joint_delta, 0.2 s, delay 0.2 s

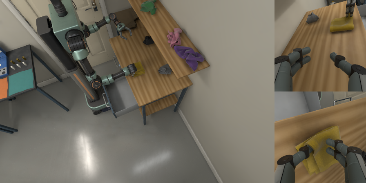R joints -5 26 99 54 -85 -74, 416 -255 853, 10 49 -87, 18 85 50, 27, tips 0 -23 146, 12 21 147, -12 21 147. L joints 3 3 103 52 -79 3, 509 79 960, 35 -74 -57, -92 -17 -34, 44, tips 0 31 145, 12 -30 147, -12 -30 146. Torso joints 807. Base. Camera 226 -1108 2148, 11 43 -90, 93 -36 -6

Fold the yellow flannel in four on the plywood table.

R492545490545518492499t500501500i500500500m500500500 L500500500500500500501t500500500i500500500m500500500 B500500500
